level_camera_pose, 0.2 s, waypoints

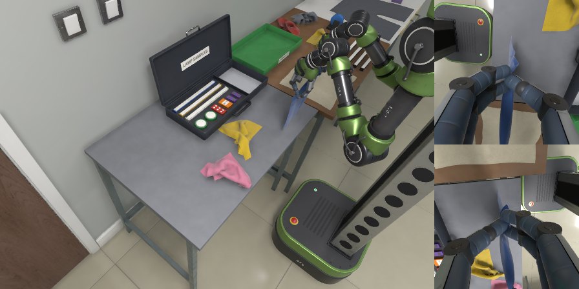R 495 724 1045, 3 100 -2, 79 -4 -62, 0, tips 0 -8 145, 12 2 146, -12 3 146. L 371 737 888, 3 100 -2, -78 3 62, 0, tips 0 6 145, 12 -3 146, -12 -2 147. Base. Camera 1761, 4 77 63, 100 -5 0
R624681511503600498579496438000t500500500i500500500m500500500 L593684472503600498422503562000t500500500i500500500m500500500 B500500500

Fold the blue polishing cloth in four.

R625681511503600497578496438000t500523487i500481490m500482490 L594689472503600498422503563000t500477487i500517491m500520489
